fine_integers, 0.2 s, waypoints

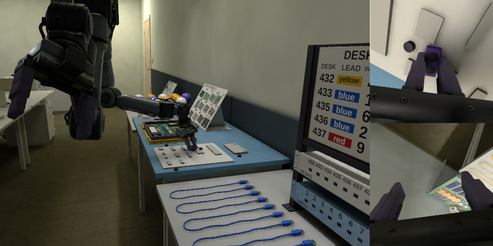R -14 -706 389, -10 -67 -74, 75 43 -49, 94. L 467 114 27, 31 6 -95, -94 -16 -31, 23. Base. Camera 68 -1143 490, 27 93 -25, 96 -27 1
-1352,-70617,38889,11950,24726,-10174,9400,46698,11449,2675,-22002,18547,-2874,2299,0,0,0

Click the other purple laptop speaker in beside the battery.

-1362,-70636,38910,11950,24725,-10174,9400,46604,11745,3180,-22058,18606,-2732,1299,3,2,0
